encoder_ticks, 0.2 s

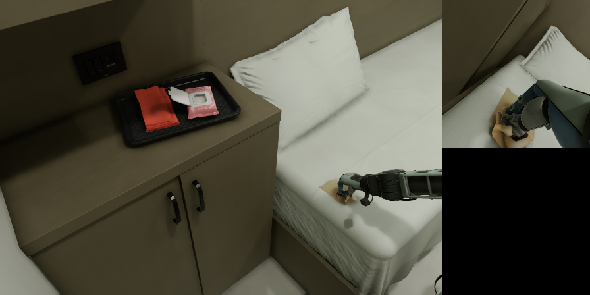R joints 144 70 55 114 27 -4 -106, 248 -691 538, 15 -15 -98, 69 -70 21, 0, tips 12 33 105, 20 39 105, 5 41 107, -9 36 47, -18 35 43. Camera 506 140 1481, 15 -73 -67, -99 -15 -5
3691,2842,2671,3339,2355,2001,843,0,12,33,105,20,39,105,5,41,107,-9,36,47,-18,35,43

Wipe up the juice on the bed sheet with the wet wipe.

3680,2847,2675,3342,2354,1986,848,0,17,66,86,14,25,97,3,23,95,-9,36,47,-18,34,43
